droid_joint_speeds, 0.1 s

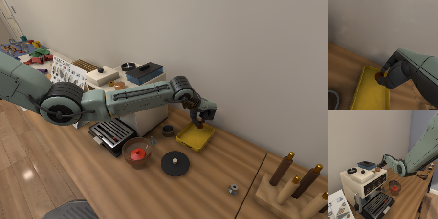R joints 46 35 57 15 -56 -24, 631 -474 811, 3 -1 -100, 90 -43 4, 6, tips 20 39 149, 21 74 150, 8 53 76, -14 51 67. Torso joints 656. Camera 82 -630 1309, 68 42 -60, 49 -87 -6

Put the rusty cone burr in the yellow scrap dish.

[-0.01, 0.00, -0.14, 0.02, 0.14, -0.04, 1.00, 0.000, 0.000, 0.000, 0.000, 0.000, 0.000, 0.000, 0.000, 0.000, 0.000, 0.000, 0.000, -0.001]
